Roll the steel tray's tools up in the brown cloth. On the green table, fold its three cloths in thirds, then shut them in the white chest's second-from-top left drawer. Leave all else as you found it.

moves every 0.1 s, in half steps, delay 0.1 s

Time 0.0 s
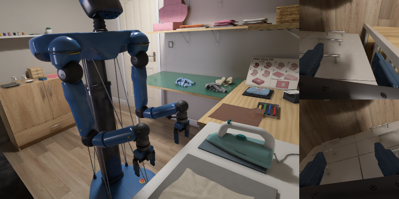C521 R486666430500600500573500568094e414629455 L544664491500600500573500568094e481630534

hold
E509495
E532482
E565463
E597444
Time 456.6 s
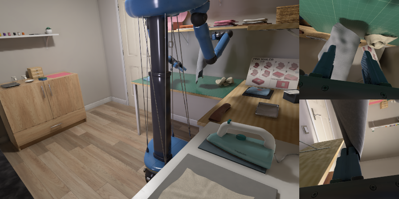C521 R632525706425517564435500424002e626559625 L593607742564553445565500576051e524562702

R488526542501500502500 L460512534518500521500
R490524540 L460512534518500521500
R490524537501500502500 L462510532519500523500
R493524538 L461510531519500523500
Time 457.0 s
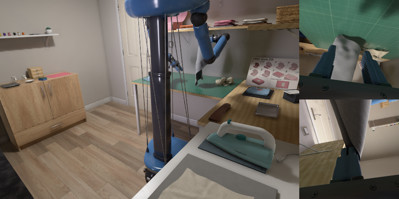C521 R629531717425515564435500424002e624559629 L583610751553572455565500576051e523562703

R494524539501500502500 L462510530518500521500
R502526543 L470510526516502518500
R509528545 L477512519513502515500
R515526548499502498500 L480512517513500515500
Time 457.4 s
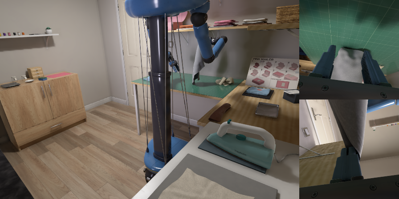C521 R629536724424514564436500424002e624557632 L577612756542583464565500576051e523562703

R517526548 L480512517513500515500
R517526548 L482510516513500515500
R517528548499500498500 L482510516512500514500
R517528548 L480510517512500514500
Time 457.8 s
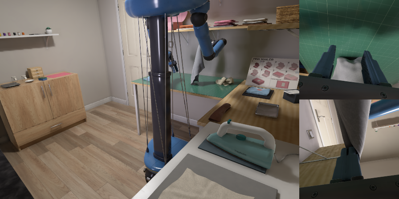C521 R632542735425515564435500424002e627552638 L572614760532590472565500576051e523562702

R517528548499502498500 L480510517513500515500
R517528548497502497500 L480512517513500515500
R516526547 L480512517512500514500
R512528542 L480510517513500512500
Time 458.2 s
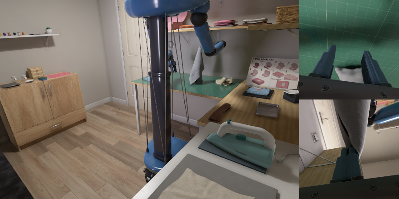C521 R636549746425516564435500424002e631544646 L568617764522596481565500576051e524563702

R509532532497500497500 L480510517514500514493
R496538511494500492500 L488510513512500514500
R482544489490502488500 L495512510510500512487
R475550474488502486500 L498514510510500512500
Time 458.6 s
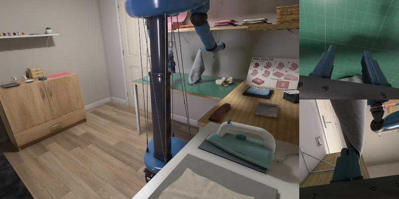C521 R638556753425520563435500424002e634536652 L564620768512599490565500576051e524563700

R471550466488500486500 L499514508510500512488
R469550463488498486500 L499512508509500511500
R469552463488500486500 L499512508509500511500
R466554466486500486500 L500508506
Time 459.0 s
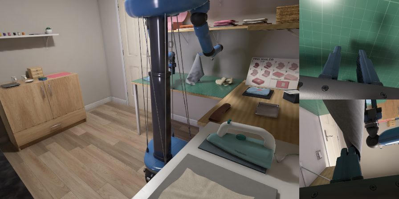C521 R632567746428533561435500424002e627547646 L564623770503600497565500576032e526563700

R466550469486498486500 L500502503
R478530480491498489500
R494510492
hold
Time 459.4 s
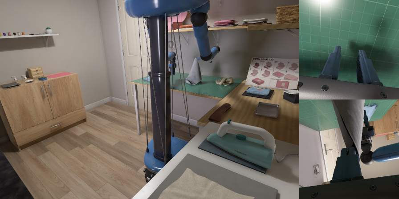C521 R625577740432546558435500424002e621554640 L564624771500600500565500576032e527563700

hold
hold
hold
R481522484494502492500
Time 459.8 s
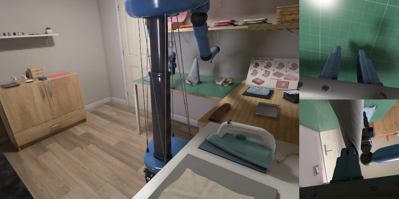C521 R625578740432546557435500424002e621554640 L564624771500600500565500576032e527563700

R464546470486502483500
R459556464484500482500
R462554464484498482500
R462556464483498480500
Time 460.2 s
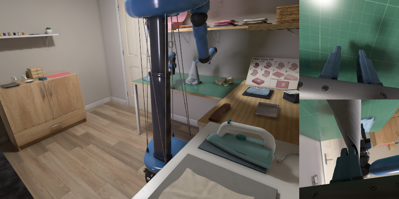C521 R618587734438559553435500424002e613560634 L564624771500600500565500576032e527563700

R462554464483500480500
R462554464484500482500
R462554464483500483500
R460554463483500483500
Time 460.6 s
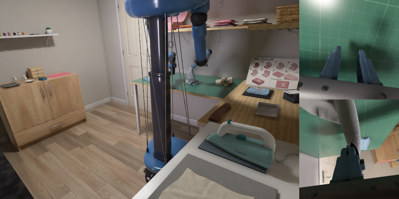C521 R610600726448573544435500424002e605565628 L564624771500600500565500576032e527563700

R462552464484500482500
R463552466486500480500
R465552464483500480500
R465548464484500482500
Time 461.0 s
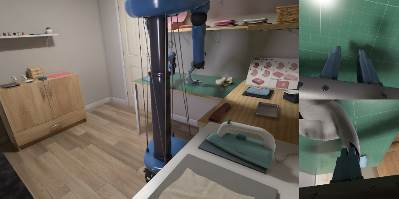C521 R603610719458583536435500424002e600567623 L564624771500600500565500576032e527563700

R464544467486500483500
R466542469486500483500
R467542470484500482500
R466542469484500482500
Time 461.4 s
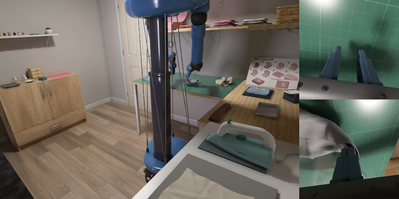C521 R595620712470592526435500424002e595569619 L564624771500600500565500576032e527563700

R466540469486500483500
R467540468484500485500
R467536468484500485500
R466530469488500486500
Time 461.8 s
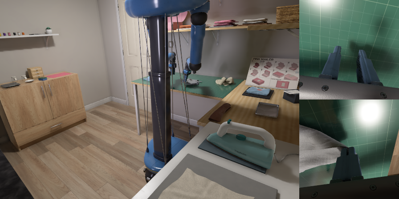C521 R586631704484598513435500424002e591569617 L564624771500600500565500576032e527563700

R463524469490500488500
R462520467490500488500
R462518467491500489500
R463518469491500489500
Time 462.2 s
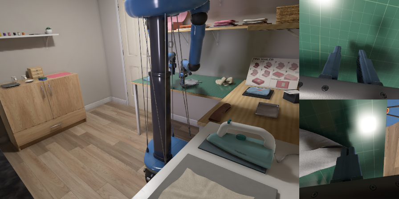C521 R578636697494600506435501424002e588570614 L564624771500600500565500576032e527563700

R466516469489500491500
R479510481493500495500
hold
hold
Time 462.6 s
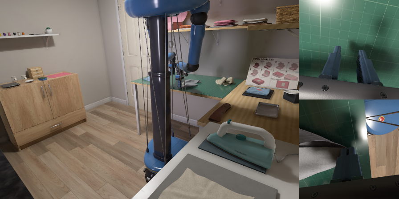C521 R573639692500600500435500424002e586570614 L564624771500600500565500576032e527563700

hold
hold
hold
R499498498509500511500 L523500481500516500500
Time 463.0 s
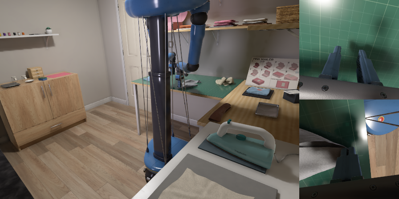C521 R573639692500600500435500424002e587570614 L564624771500600500565500576032e527563700

R500498497518500521500 L544498462500530500500
R503498497522500526500 L552496453501536502500
R503496497523500527500 L552496453500536500500
R502494499523500527500 L551498454500536500500
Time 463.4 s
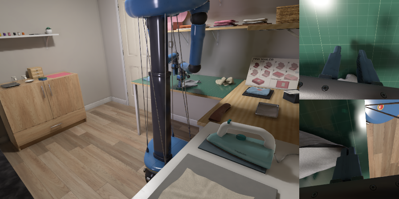C521 R573639692484598513435500424002e589571607 L573623763500600500580500560032e529564697

R500494500523500527500 L550498457500536500500
R500494500522500526500 L550498457499536498500
R502496499522500526500 L550496457499536498500
R502494496522500526500 L551498454500536500500
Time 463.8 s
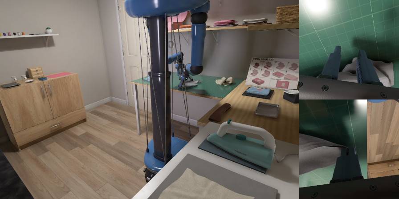C521 R573637692463587531435499424002e590572595 L586623752500600500595500532032e533564692

R502494496522500523500 L548498454500536500500
R502494499516500515500 L544500452500536500500
R500498500506500508500 L538504452500536500500
R498500501503500503500 L534506453499536498500
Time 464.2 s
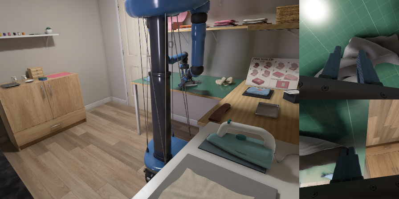C521 R574636691452578541435500424002e590572591 L596623741499600500600501505032e536564688

R498500501503500503500 L532506452499536498500
R500500500 L534506450500536500500
R502500499501500502500 L534506450500536500500
R502500499503500503500 L534506450500536500500
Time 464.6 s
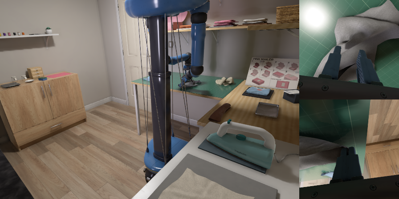C521 R573636692451577542435500424002e589572590 L602624732500600500598500480032e537565686

R500500500503500503500 L534506450499536498500
R499500498503500503500 L534506450499536498500
L531506456500532500500
R500498500500500503500 L518504472500520500500
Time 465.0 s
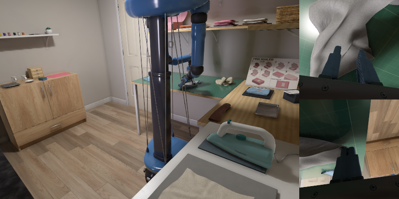C521 R574636691450575543435500424002e589572590 L610626721500600500589500454032e540565682

hold
R498500501500500500500
hold
hold
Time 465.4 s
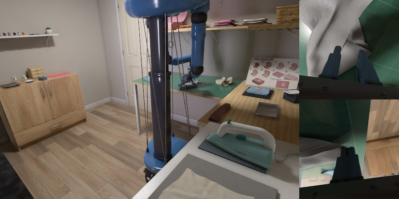C521 R573636692449574543435500424002e589572590 L611626719500600500586500449032e541564681

hold
L478498508500486500500
L457496518500470500500
L449496520500466500500
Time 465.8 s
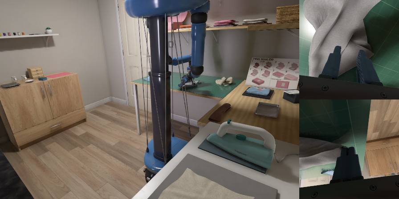C521 R574636692449574543435500424002e589572590 L608626720500600500590500456032e539565681

L447496521500466500500
L449496520500466500500
L452496520500466500500
L450496521500466500500
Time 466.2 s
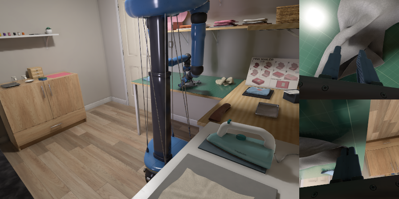C521 R573636692449574543435500424002e589572590 L596625725500600500598500481032e531568680

L450496521500466500500
L449496520501466502500
L449496520501466502500
L450498516500466500500
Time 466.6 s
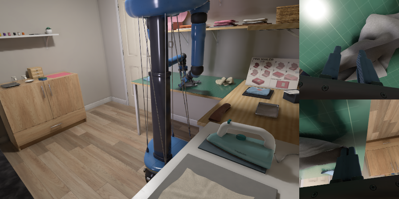C521 R573636692449574543435500424002e589572590 L585624729500600500600500507032e525570678

R500500500499500498500 L451500510500468500500
R500504500492500491500 L452502499498468501500
R500506500484500482500 L453504488498468501500
R500508500482500479500 L455506481501468502500
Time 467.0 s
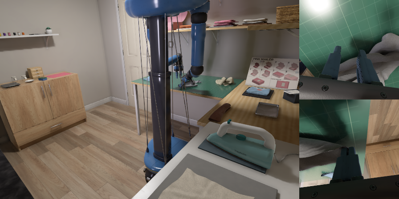C521 R573637692453579540435500424002e590572591 L575624730500600499595500532032e519571675

R499508498482500479500 L454508476501468502500
R500508500481500477500 L454510474500470500500
R500508500481500477500 L454510474500470500500
R500508500481500477500 L454510474500468500500
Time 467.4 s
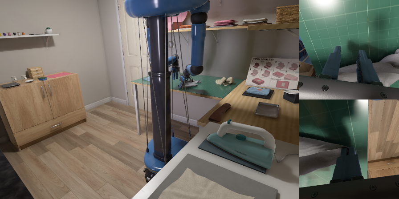C521 R573639692468590528435500424002e590572596 L564626725500600500584500554032e511572667

R500506500481500477500 L454508474500468500500
R500506500482500479500 L454508474500468500500
R502506499483500480500 L458508475500472500500
R500502500490500488500 L474506485500482500500
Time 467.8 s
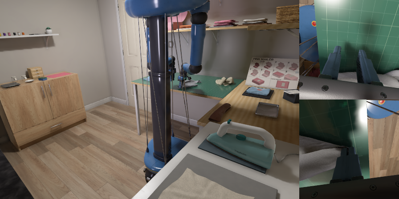C521 R573641692483597515435500424002e589572603 L554628719500600500569500573032e504572659

R500500500496500495500
hold
hold
hold
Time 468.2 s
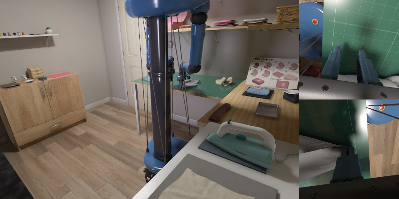C521 R574641692487599512435500424002e589571606 L552629718500600500565499576032e501572656

hold
hold
R499498498500500500528
hold
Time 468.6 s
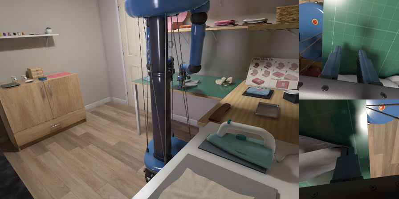C521 R573641692487598512435501424002e589571606 L552629718500600500565500576032e501572656

R500500500
hold
hold
hold
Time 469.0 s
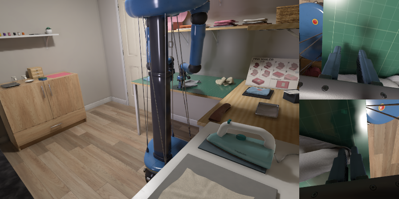C521 R574641692487598512435500424018e589571606 L552629718500600500565500576032e502572656

hold
hold
R500488497499500498500
R500470494495500494500
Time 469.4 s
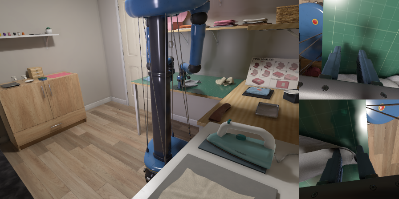C521 R573640691487599511435500424030e589571606 L552629718500600500565500576032e502572656

R503458495492500494500
R510458499492500494500
R523468509494500492500
R540480526495502494500
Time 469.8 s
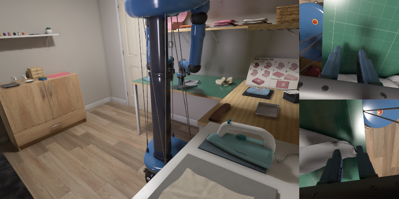C521 R575632691492599506435500424030e589571607 L552629718500600500565500576032e502572656

R555492537496504495500
R566500544496506495500
R570502545496506495500
R571500547497504497500
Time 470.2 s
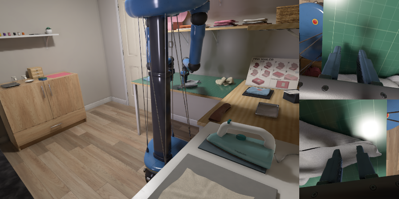C521 R588631699496600503432500426030e590570616 L552629718500600500565500576032e501572656

R569500547497504497500
R569502547497504497500
R569502547499504496500
R569500547498504494500
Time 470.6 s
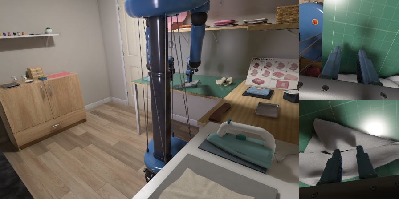C521 R605631711498600501430500429030e595564632 L552629718500600500565499576032e501572656

R554500536497504497500
R526500518499502498500
hold
L499498498
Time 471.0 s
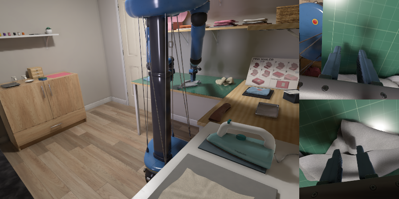C521 R613631716500600500429500430030e598560638 L552629718500600500565500576032e501572656

hold
hold
R500512500
R500524500
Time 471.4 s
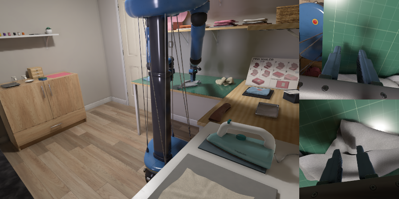C521 R612632716500600500429500430030e598560638 L552629718500600500565499576032e501572656

R499526498
R497524500
R498526501
R500526500
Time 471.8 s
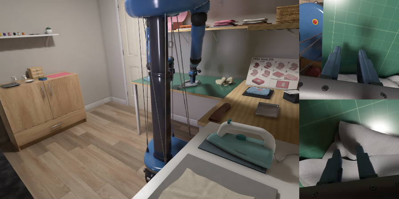C521 R612638716500600500429500430030e598560639 L552629718500600500565500576032e501572656

R499526498
R499524498
R500514500
R500504500
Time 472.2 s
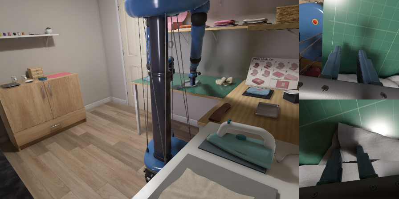C521 R612643716500600500429500430030e598559641 L552629718500600500565500576032e501572656

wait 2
R500502500500500500496
R499502498500500500492
R497502497
R497502497500500500490
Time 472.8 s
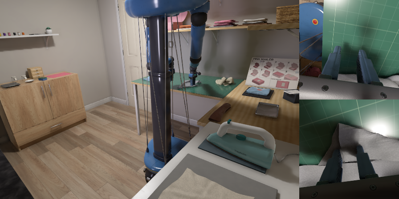C521 R612643716500600500429500430030e598559641 L552629718500600500565500576032e501572656

R497502497
R496502495500500500494
R496502495
R496502495
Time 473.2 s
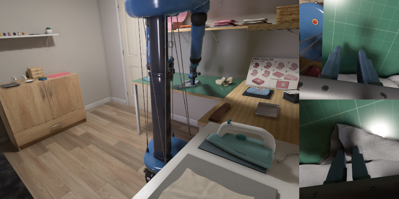C521 R611643715500600500429500430015e598559640 L552629718500600500565500576032e501572656

hold
hold
hold
R499502496500500500493
R500502497500500500493
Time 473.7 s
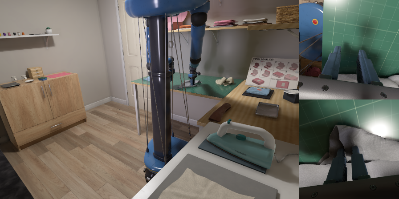C521 R611643715500600500429500430015e598560640 L552629718500600500565500576032e501572656

R499502498498500501493
hold
R500502497499500498495
hold
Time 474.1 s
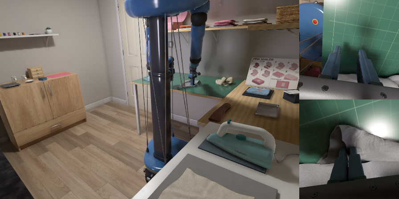C521 R611643715499600500429500430007e598559640 L552629718500600500565500576032e501572656

hold
hold
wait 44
R503486495500494500500
R505472490500488500500
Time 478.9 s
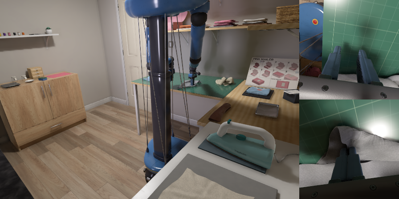C521 R611643715500600500429500429002e598559640 L552629718500600500565500576032e501572656

R506464492500484500500
R505462493500484500500
R505462493500486500500
R505466493500486500500
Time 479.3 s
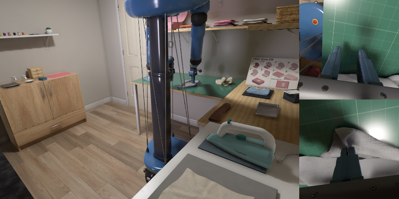C521 R612634713500600500439500421002e598562635 L552629718500600500565500576032e502572656

R503480495
hold
hold
hold
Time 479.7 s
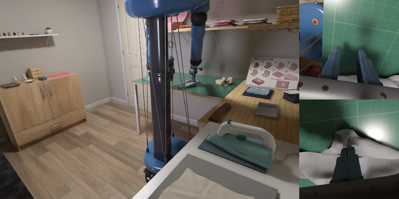C521 R613631712500600500442500419002e598563634 L552629718500600500565500576032e501572656

hold
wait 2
R505498490500486500500
R509496482500472500500
R510494478500468500500
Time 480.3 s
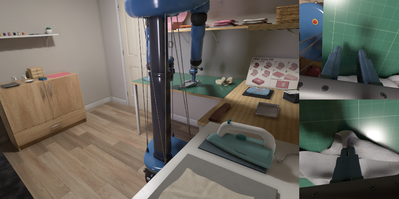C521 R613631711500600500448500415002e598563634 L552629718500600500565500576032e501572656

R512494477500468500500
R512496477500468500500
R510496478500468500500
R512496480500468500500
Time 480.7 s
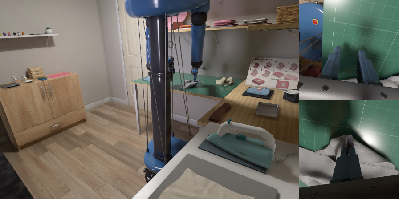C521 R616630706500600500470500405002e598565629 L552629718500600500565500576032e501572656

R512496480500468500500
R512496477500468500500
R512496477500468500500
R505502469499468498500
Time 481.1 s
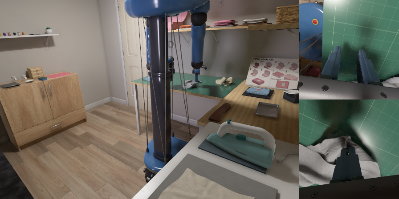C521 R619629701500600500498500400002e598567623 L552629718500600500565500576032e501572656

R499508464499468498500
R498510460500468500500
R498510460500466500500
R496512459500466500500
